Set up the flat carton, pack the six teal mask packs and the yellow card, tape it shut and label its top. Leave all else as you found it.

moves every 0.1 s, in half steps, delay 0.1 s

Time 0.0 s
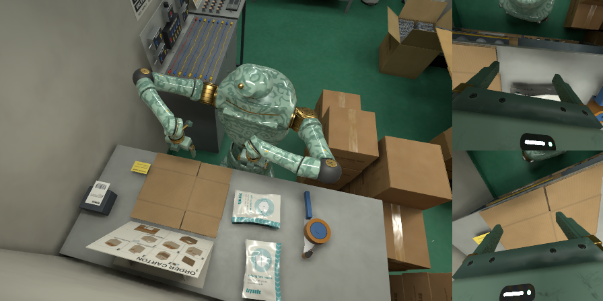C561 R442748389500600501593500464110e404685449 L526761371500600501593500464110e590695338

hold
R501494501 L501494501e499482507
R501480501e494504500 L500480503e503450517
R501462504e492504500 L500462503e504426527
R501452504499500501500e493496501 L500452503499500501500e507420530
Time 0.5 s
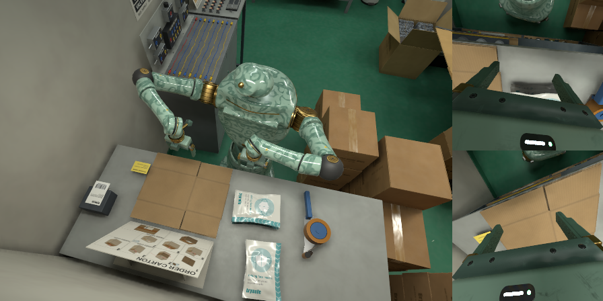C561 R442744389500600501593500464110e403685449 L526757371500600500593500464110e590687341

R500454503e496484501 L501454501e507430527
R501458501e499476501 L503458503e504438524
R500458500e501472501 L501458501e503440523
R500460500e501470501 L500458500e503444520
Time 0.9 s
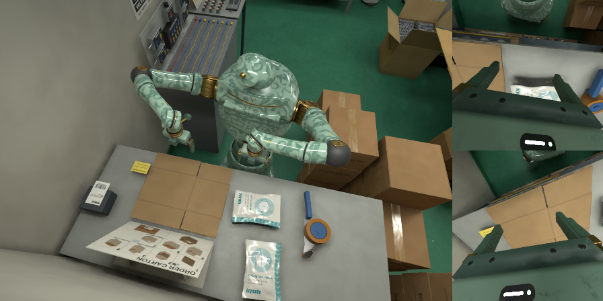C561 R442734389500600500593500464110e403681449 L526747371499600500593501464110e591672347

R500458500e501470501 L500456500e501442518
R501456499e503468500 L500456500e501440521
R501460499e501474499 L500460500e500442520
R500474500501500499500e501480499 L500474500501500499500e496452516
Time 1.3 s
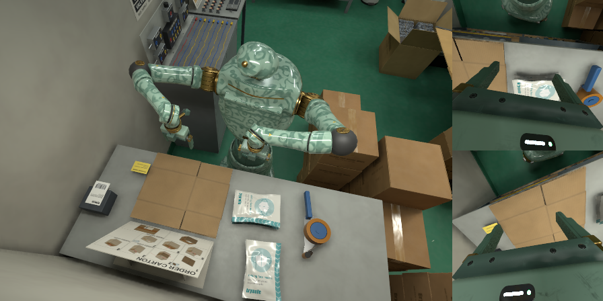C561 R443726389500600500593500464110e403676449 L526740371499600500593501464110e592663350

R500490500e499494499 Le494470508
L500498500
hold
hold
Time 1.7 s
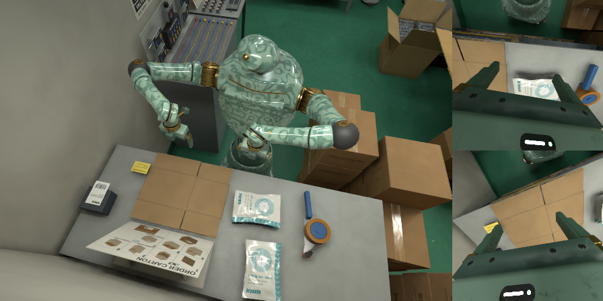C561 R442725389501600501593500464110e403673449 L526738371500600501593500464110e591656352

R501498501
hold
hold
B500499501
B499497501
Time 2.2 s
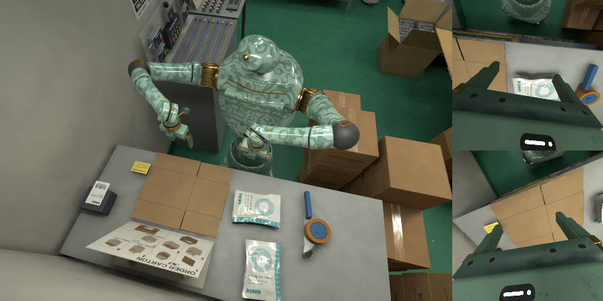C561 R442724389500600501593500464110e403674449 L526737371500600501593500464110e591656352

B499496501
B499496502
B499495503
B498494503
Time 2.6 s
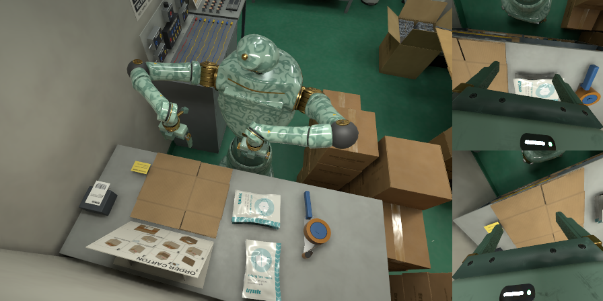C561 R441724390500600501593500464110e402674449 L525737372500600501593500464110e590656353

B498493503
B498492503
B498492504
B498491504
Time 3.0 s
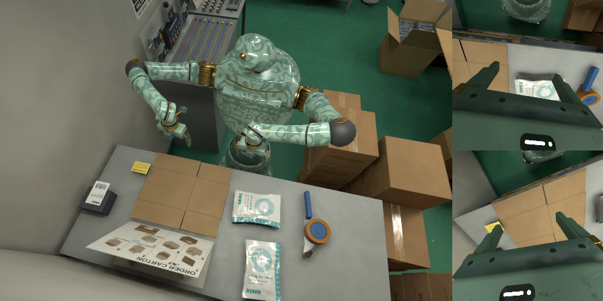C561 R440724390500600501594500465110e400674450 L523737373500600501594500465110e589656355

B498491504
B498490504
B497490505
B497489505
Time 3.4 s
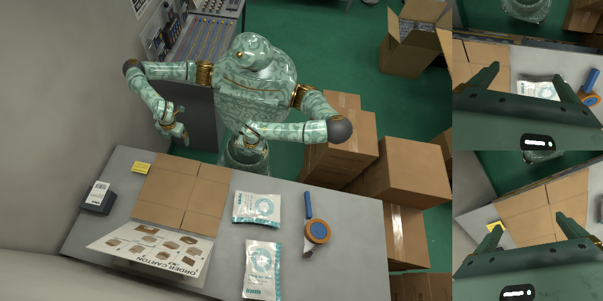C561 R437724391500600501594500466110e396674450 L521737376500600501594500466110e586656359

B497489505
B497489505
B497489505
B498489505
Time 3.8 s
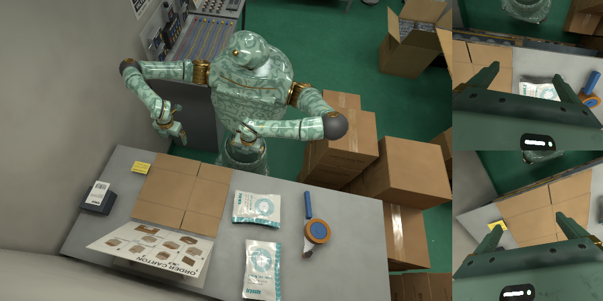C561 R435724393500600501595500468110e393674451 L519737378500600501595500468110e584656362

B498490505
B497490505
B497490504
B498490504
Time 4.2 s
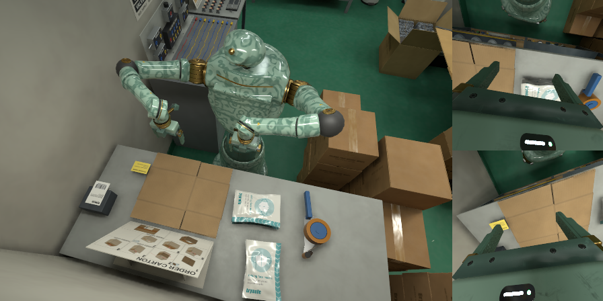C561 R432724394500600501595500469110e389674451 L516737380500600501595500469110e582656365

B498491504
B498491504
B498492504
B498493503
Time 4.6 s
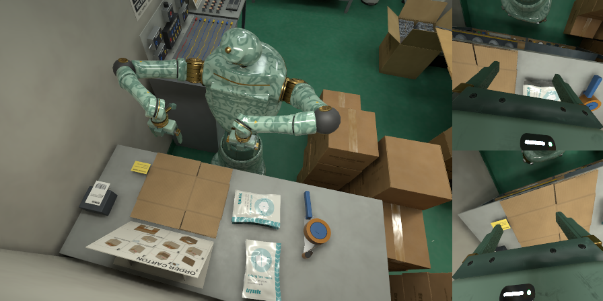C561 R429724395500600501595500470110e386674452 L514737382500600501595500470110e580656368

B498494503
B499494503
B499495502
B499496501
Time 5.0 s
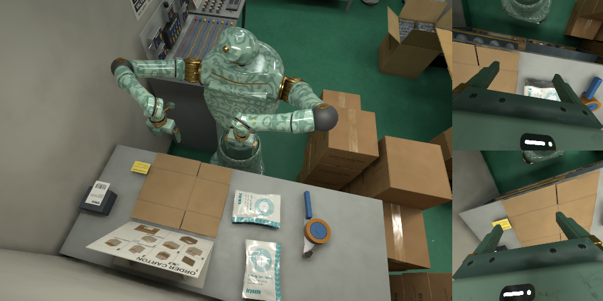C561 R428724395500600501596500471110e384674452 L512737384500600501596500471110e578656370

B499497501
hold
hold
hold
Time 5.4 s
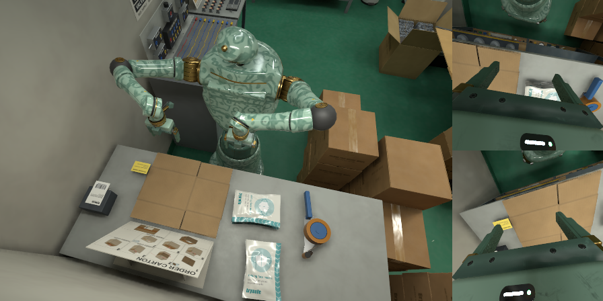C561 R427724396500600501596500471110e383674452 L511737384500600501596500471110e577656371

hold
hold
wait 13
R499502499503522492460 L495514472500524500460
R494504497507546485460 L489528441500548500460
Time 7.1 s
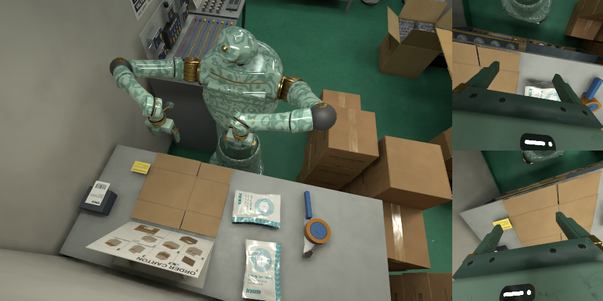C561 R427724396500600501596500471110e383674452 L511737384500600501596500471110e577656370

R492508491511558480460 L485536422500560500460
R490508490511558480483 L482538419499560501466
R490508490510556482500 L482538419500560503500
R489506491511556483500 L481538421499560501500
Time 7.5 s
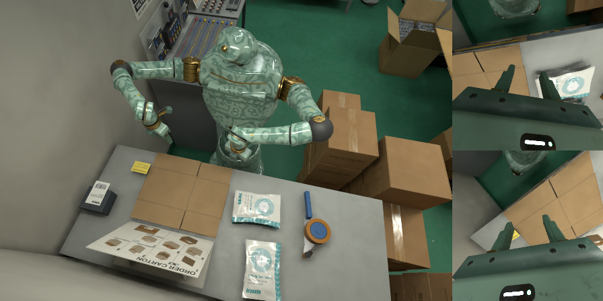C561 R425726394516599506575492434060e381679454 L508745368500600501575501433040e577672364

R489508489514556483500 L481538421499560501500
R486510486516558485500 L479540422499560501500
R486512483516556487500 L478542423499560501500
R486512483517556486500 L479542428497560503500
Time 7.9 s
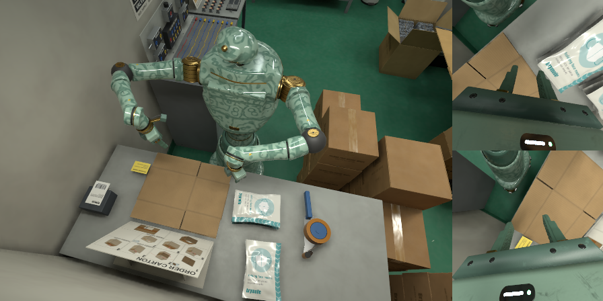C561 R423728392528596506545493411060e380682455 L504753353500600502545501411040e575682361

R485512481518556487500 L479542433497560503500
R482512481518556487500 L481544438497560503500
R482514481520556489500 L485546442497560503500
R480516480520556489500e500508494 L491542450497556503500
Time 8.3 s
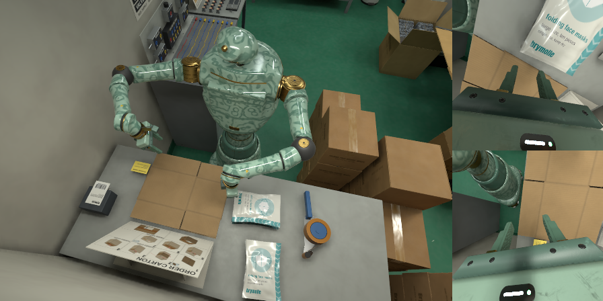C561 R419730388539592506506504400060e380685454 L500762339499600501503501400040e569694360

R480516477521554490500 L495526472497536503500
R480514477521554490500 L499508490
R479516479521556490500 L500500500497502500500
R478518477523556492500
